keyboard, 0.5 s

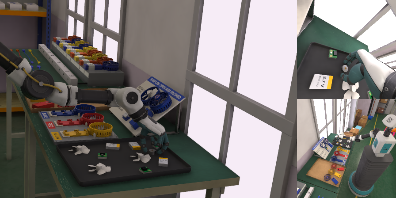R 71 625 1484, 0 100 0, 100 0 6, 36, tips 15 21 124, 24 72 125, 6 72 125, -10 40 66, -22 39 60. Base. Camera 645, 3 28 96, 100 -9 0

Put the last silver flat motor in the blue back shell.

> x10 thumb 0 5 0 index 0 -5 0 middle 0 -4 0
